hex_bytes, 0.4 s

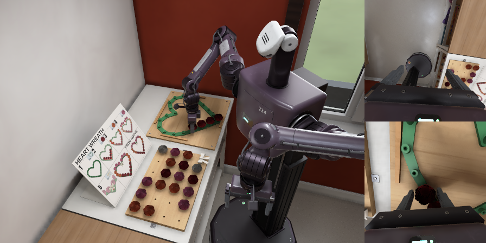R 10 1185 1247, 0 100 0, 5 0 100, 60. L 165 828 509, 0 100 0, -97 0 25, 110. Base. Camera 1213, -3 67 74, 100 4 0

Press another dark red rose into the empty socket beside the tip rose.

7FD7F876780080080073F800800800800800800000800800800
